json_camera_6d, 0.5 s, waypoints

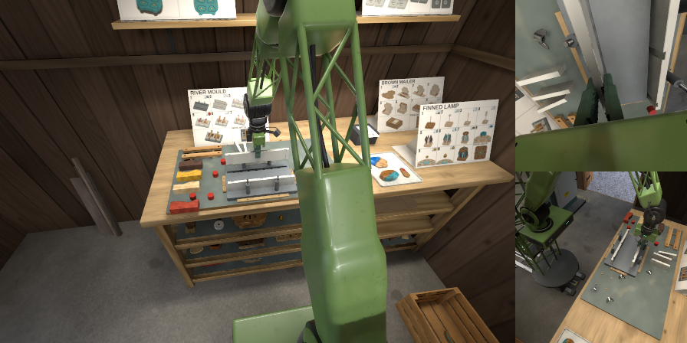R -1 -65 937, 0 74 67, 15 66 -73, 11. Base. Camera 1534, 0 -74 -67
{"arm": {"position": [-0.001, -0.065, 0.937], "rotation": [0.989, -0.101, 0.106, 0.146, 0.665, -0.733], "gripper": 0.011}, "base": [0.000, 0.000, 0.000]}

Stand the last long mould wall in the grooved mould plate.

{"arm": {"position": [-0.001, -0.037, 0.962], "rotation": [0.990, -0.099, 0.104, 0.144, 0.666, -0.732], "gripper": 0.000}, "base": [0.000, 0.000, 0.000]}
